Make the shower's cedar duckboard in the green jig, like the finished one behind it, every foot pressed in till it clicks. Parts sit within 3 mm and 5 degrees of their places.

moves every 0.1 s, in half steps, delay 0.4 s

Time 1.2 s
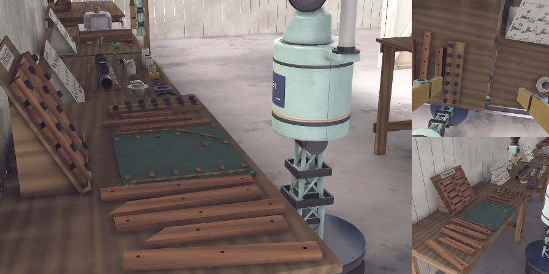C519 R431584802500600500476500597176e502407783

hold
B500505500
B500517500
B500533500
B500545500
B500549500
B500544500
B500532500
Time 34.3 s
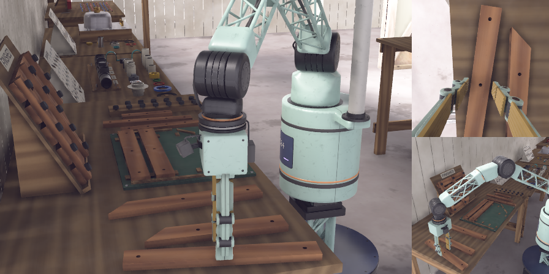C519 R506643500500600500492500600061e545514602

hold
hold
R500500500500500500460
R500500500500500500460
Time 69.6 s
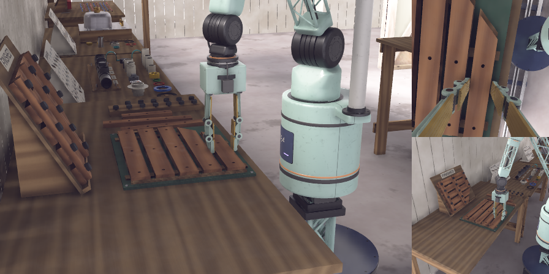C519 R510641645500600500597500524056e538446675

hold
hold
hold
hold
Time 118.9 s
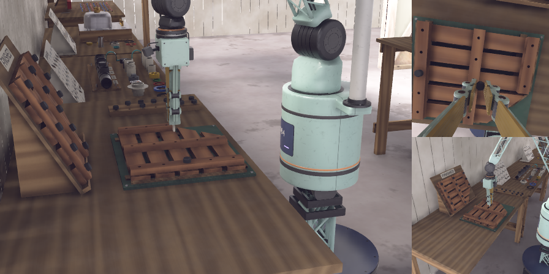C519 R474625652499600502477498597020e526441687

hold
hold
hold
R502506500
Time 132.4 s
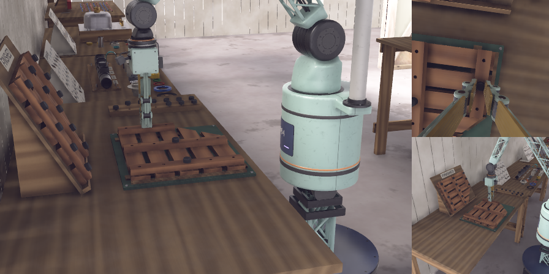C519 R448637687500600500477500597020e503449705

hold
hold
hold
hold
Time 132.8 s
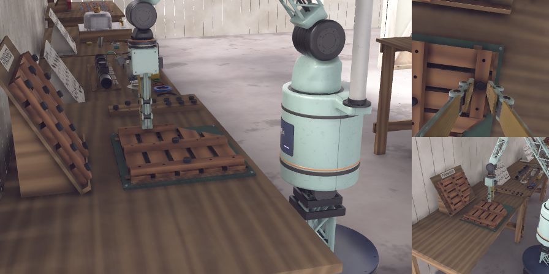C519 R448637687500600500477500597034e503449705

R500494500
R500484502
R501474508
R503470520
R505474540
R510480559
R513490579
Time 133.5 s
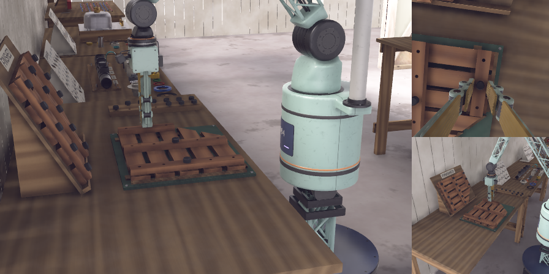C519 R448634688500600500477500597034e505448706

R515498595
R516500605
R517500607
R517500607
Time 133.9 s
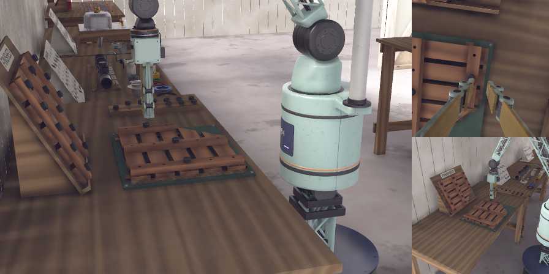C519 R450630699500600499477501597034e509444714

R517502607
R519500608
R519500608
R517500607
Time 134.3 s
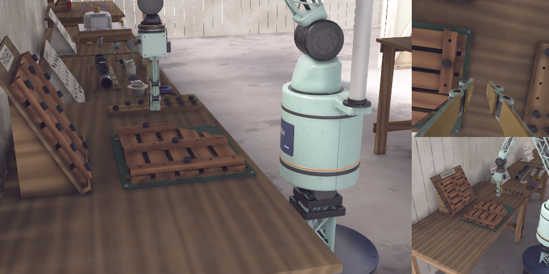C519 R453630720500600498477502597034e510441727

R516500605
R516500599
R514500589
R512506571
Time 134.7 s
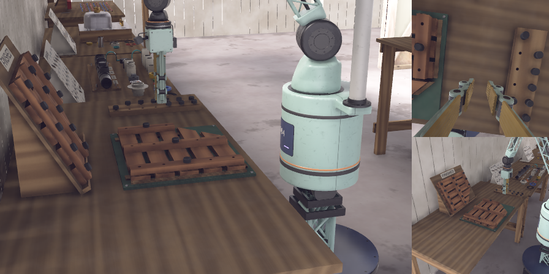C519 R457630742499600498477502597034e511440741

R510510555
R505516538
R503520522
R501520510
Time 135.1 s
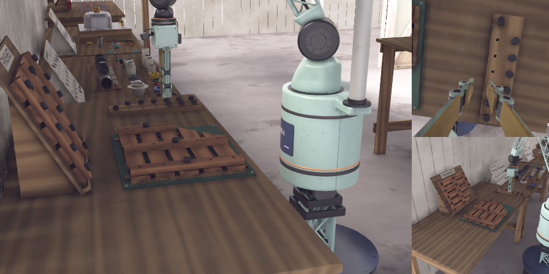C519 R460630760499600498477502597034e513440752

R501514504
R500506500
hold
hold
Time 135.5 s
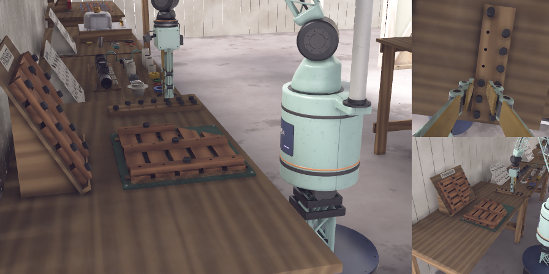C519 R461634766500600499477501597034e510442755

hold
R500514500
R500526500
R500530500
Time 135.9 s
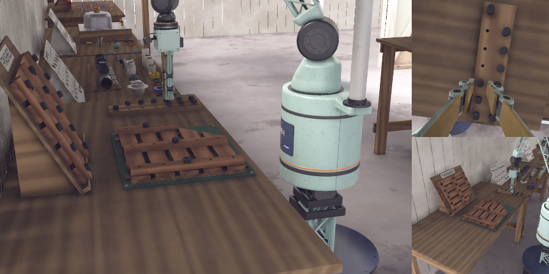C519 R461635766500600500477500597034e509443755

R500520500
R500514500
hold
R500502500
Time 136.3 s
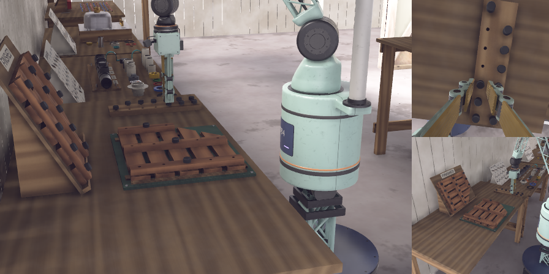C519 R461639766500600500477500597034e506445756

hold
R500502500500500500465
hold
hold
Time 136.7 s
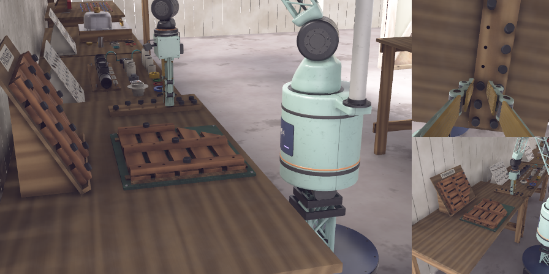C519 R461641766500600500477500597034e504446756

hold
hold
hold
hold
hold
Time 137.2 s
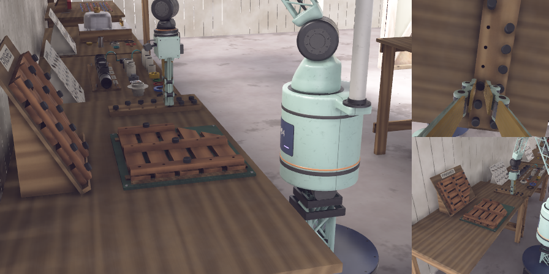C519 R461641766500600500477500597020e504447756

R500488500
R500476500
R500460500
R500452500
R503444490
R505444477
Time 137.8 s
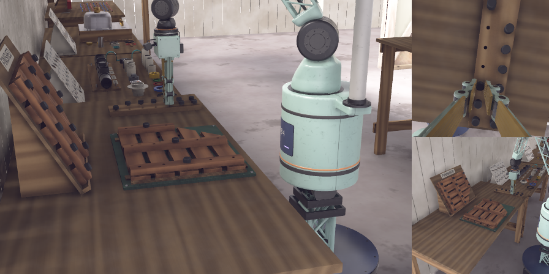C519 R461638766500600500477500597020e506445756

R510456454
R517470431
R524486408
R528496395
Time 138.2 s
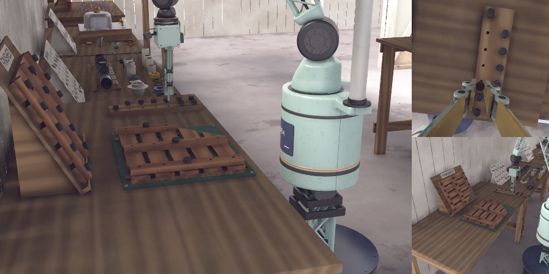C519 R461628764499600500477500597020e516439752

R534500392
R538500392
R544500391
R541502389
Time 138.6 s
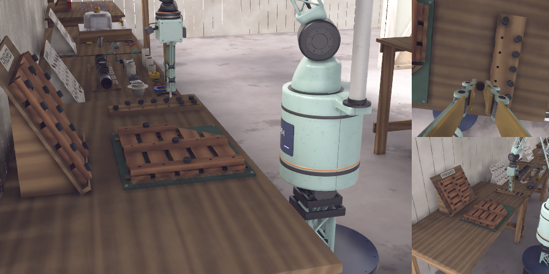C519 R466624747499600502477498597020e522435741

R542502391
R540502392
R544500391
R542500391
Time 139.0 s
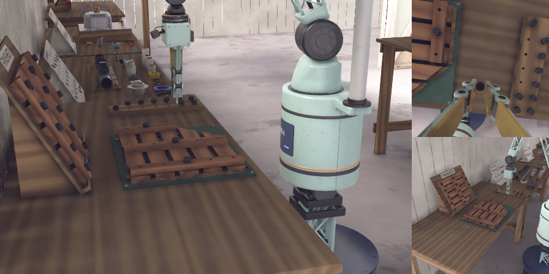C519 R474623725499600503477497597020e526433728

R542502391
R542502391
R542502391
R542500391
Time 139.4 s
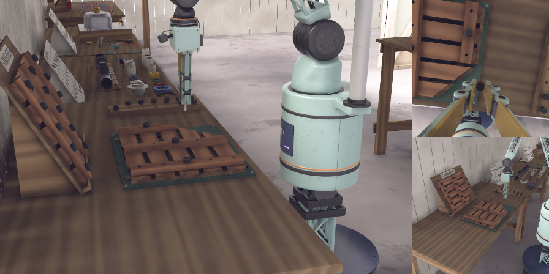C519 R482623703499600503477497597020e531432716

R542502391
R542502391
R541502389
R541502389
